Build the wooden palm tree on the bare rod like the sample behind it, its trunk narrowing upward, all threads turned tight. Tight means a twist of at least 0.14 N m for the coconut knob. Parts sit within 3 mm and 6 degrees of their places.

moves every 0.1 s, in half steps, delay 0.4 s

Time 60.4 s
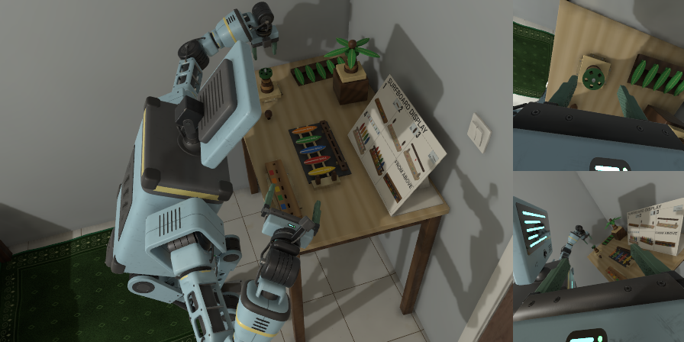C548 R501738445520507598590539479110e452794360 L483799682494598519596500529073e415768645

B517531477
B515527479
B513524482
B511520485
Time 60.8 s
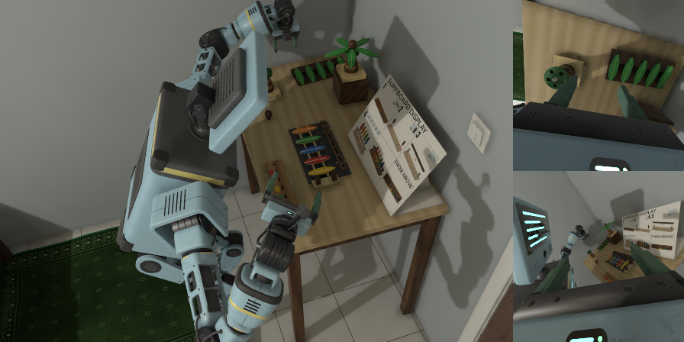C548 R504738453528507596588539472110e448794373 L505799691496598519598500521073e434768660

B508515488
B505509492
hold
hold
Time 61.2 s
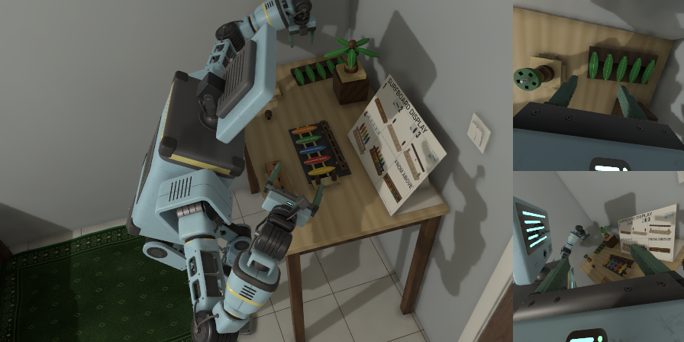C548 R506738459533507594586539466110e445794383 L521799697497598520599500516073e449768671

hold
hold
L500502502
hold
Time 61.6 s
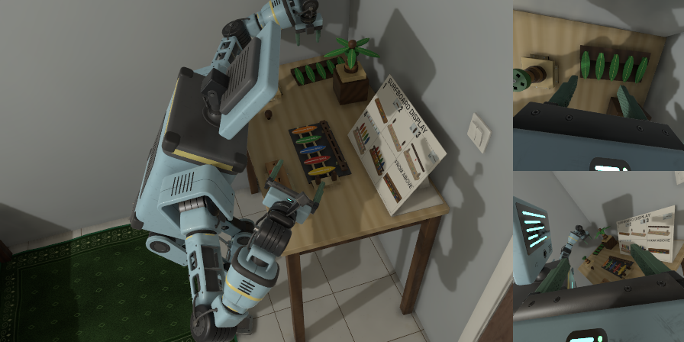C548 R506738461535507593585539465110e444794387 L526799698497598520599500514073e455768674

hold
L488534502496496499500
L477572506489494498500
L465602508484490499500
